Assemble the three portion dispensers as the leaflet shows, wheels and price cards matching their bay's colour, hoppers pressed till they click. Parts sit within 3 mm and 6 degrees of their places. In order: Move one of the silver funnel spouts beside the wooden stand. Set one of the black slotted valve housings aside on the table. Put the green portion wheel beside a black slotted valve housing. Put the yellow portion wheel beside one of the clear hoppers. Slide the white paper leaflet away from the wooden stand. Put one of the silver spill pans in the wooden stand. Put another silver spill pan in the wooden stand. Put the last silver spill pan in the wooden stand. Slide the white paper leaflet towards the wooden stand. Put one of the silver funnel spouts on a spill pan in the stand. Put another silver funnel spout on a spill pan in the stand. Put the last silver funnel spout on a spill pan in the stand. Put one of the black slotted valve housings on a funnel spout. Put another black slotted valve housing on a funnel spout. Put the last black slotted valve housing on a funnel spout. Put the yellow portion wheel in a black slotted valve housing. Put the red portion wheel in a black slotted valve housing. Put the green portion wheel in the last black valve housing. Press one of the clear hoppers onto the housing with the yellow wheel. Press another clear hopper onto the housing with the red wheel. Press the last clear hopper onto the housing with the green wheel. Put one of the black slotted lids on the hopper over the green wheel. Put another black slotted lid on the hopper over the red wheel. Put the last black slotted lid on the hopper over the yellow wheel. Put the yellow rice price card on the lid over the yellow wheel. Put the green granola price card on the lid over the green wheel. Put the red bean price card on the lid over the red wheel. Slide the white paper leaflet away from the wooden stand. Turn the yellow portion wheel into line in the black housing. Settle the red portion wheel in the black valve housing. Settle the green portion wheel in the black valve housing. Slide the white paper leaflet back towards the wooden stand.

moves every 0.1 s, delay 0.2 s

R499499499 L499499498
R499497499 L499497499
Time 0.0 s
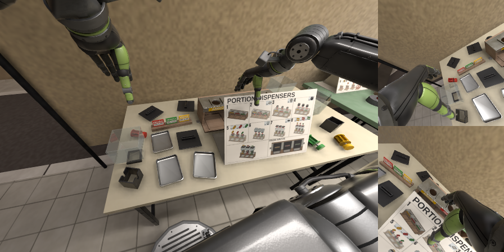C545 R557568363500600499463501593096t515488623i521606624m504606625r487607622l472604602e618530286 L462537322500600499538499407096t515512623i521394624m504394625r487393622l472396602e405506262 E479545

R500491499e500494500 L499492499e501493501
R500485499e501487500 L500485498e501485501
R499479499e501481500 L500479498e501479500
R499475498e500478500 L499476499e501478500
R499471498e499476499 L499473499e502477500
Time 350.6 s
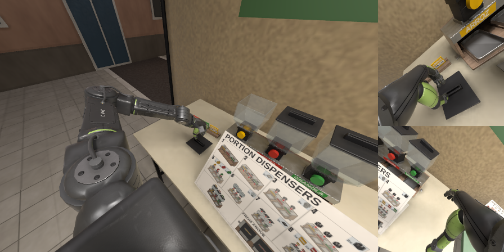C543 R608571229499600500572501570096t515474615i521620615m504620616r487621613l472616593e601549140 L514633373500600500427500431026t515474624i524433625m507432625r490460566l479461559e426557341 E547543

hold
hold
L501505499
L501512498499500500500
L501518498
L500520499
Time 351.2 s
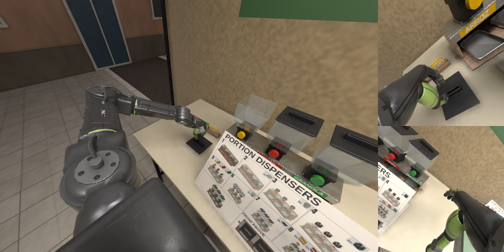C543 R608571229499600500572501570096t515474615i521620615m504620616r487621613l472616593e601549140 L515634373500600500427500432026t515474624i524433625m507432625r490460566l479461559e427557341 E547543

L500518499
L500514499t500496500i500504500m500505500
L500509499
L500506499i500504500m500505500
Lt500497500i500504500m500506499
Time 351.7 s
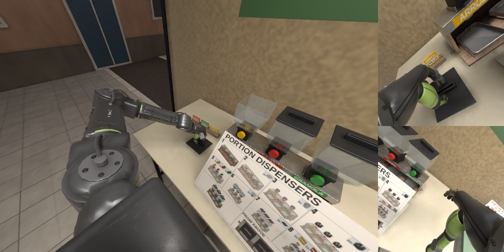C543 R608571229499600500572501570096t515474615i521620615m504620616r487621613l472616593e601549140 L515644372500600499427499431025t515473624i524433625m507433625r490460566l479461559e430560342 E547543

Lt500497500i500504500m500505500
Li500504500m500505500
Lt500502500i500504500m500499500
Li500505500
Lt500494499i499502500m499504499
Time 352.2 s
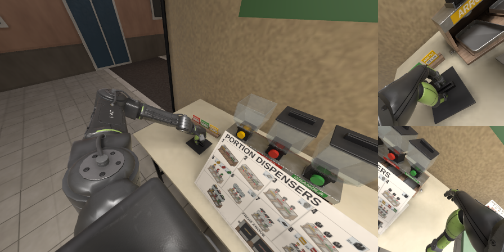C543 R608571229499600500572501570096t515474615i521620615m504620616r487621613l472616593e601549140 L515646372500600499427499431014t515469624i524440625m507441626r490460566l479461559e431560343 E547543

Lt502482495i499505498m499510497r500500498l500499498
Lt503472490i498509495m499514494r500500497l501500497
Lt503472489i498512495m499514493l501500497
Lt503472489i498513495m499514493r500500497l501500497
L499498500t503473489r500500497
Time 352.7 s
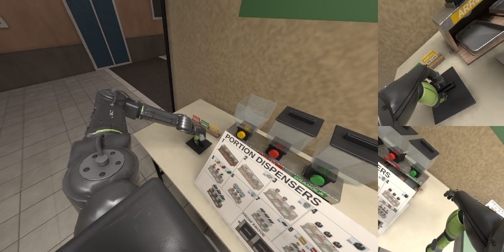C543 R608571229499600500572501570096t515474615i521620615m504620616r487621613l472616593e601549140 L515646372500600499427499431011t515468624i524442625m506442625r490460564l479461558e431560343 E547543

L499490499l500500498
L500480499i497513495r500500497l500500498
L501468500
L500459500500499500500r500499497l500499498
L500451499
